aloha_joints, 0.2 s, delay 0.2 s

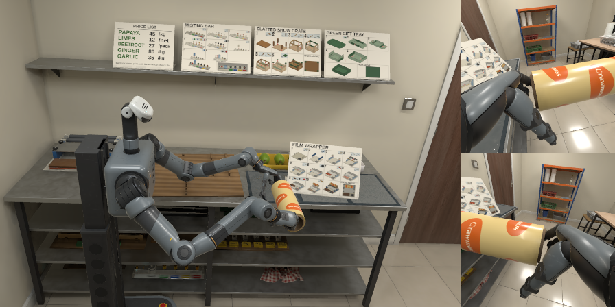R joints 37 29 -21 92 35 -61 50, 723 -122 163, 16 50 -85, 99 -12 12, 66, tips 17 -13 122, 28 96 126, 6 44 75, -13 40 67. L joints 35 27 -13 92 37 -66 41, 719 166 164, 14 -51 -85, -99 -11 -9, 73, tips 17 13 122, 29 -107 123, 6 -44 75, -13 -40 67. Torso joints 676. Base. Camera 328 -1421 1131, 9 90 -43, 100 -7 6
[0.606, 0.466, -0.220, 1.600, 0.651, -1.148, 0.711, 0.76, 0.017, 0.013, 0.122, 0.029, -0.107, 0.123, 0.006, -0.044, 0.075, -0.013, -0.040, 0.067, 0.648, 0.498, -0.375, 1.601, 0.603, -1.067, 0.864, 0.69, 0.017, -0.013, 0.122, 0.028, 0.096, 0.126, 0.006, 0.044, 0.075, -0.013, 0.040, 0.067, 0.676, 0.000, 0.000, 0.000]

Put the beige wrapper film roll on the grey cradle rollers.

[0.604, 0.468, -0.224, 1.611, 0.649, -1.147, 0.707, 0.76, 0.017, 0.013, 0.122, 0.030, -0.112, 0.121, 0.006, -0.044, 0.075, -0.013, -0.040, 0.067, 0.648, 0.500, -0.377, 1.611, 0.601, -1.065, 0.860, 0.69, 0.017, -0.012, 0.122, 0.028, 0.096, 0.126, 0.006, 0.044, 0.075, -0.013, 0.041, 0.067, 0.676, -0.010, 0.000, 0.000]
